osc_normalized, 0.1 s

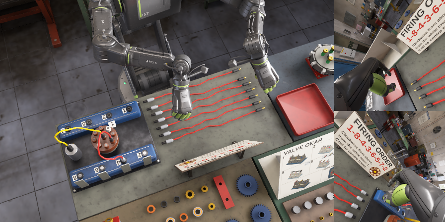R 623 -121 257, -2 -31 -95, 100 -7 0, 14, tips 15 26 125, 15 68 126, 6 43 74, -10 40 66, -22 39 60. L 656 260 247, 2 30 -95, -100 6 0, 13, tips 15 -27 124, 15 -66 125, 7 -43 74, -10 -40 66, -22 -39 59. Base. Camera 1061 -373 1458, -36 16 -92, 41 91 0

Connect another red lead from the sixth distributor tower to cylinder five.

[0.009, -0.031, -0.140, -0.086, 0.002, -0.008, 0.70, 0.000, 0.000, 0.000, 0.000, 0.000, 0.000, 0.000, 0.000, 0.000, 0.000, 0.000, 0.000, 0.000, 0.000, 0.000, 0.011, 0.024, -0.130, 0.085, -0.005, -0.006, 0.73, 0.000, 0.000, 0.000, 0.000, 0.000, 0.000, 0.000, 0.000, 0.000, 0.000, 0.000, 0.000, 0.000, 0.000, 0.000, 0.000, 0.000, 0.000]
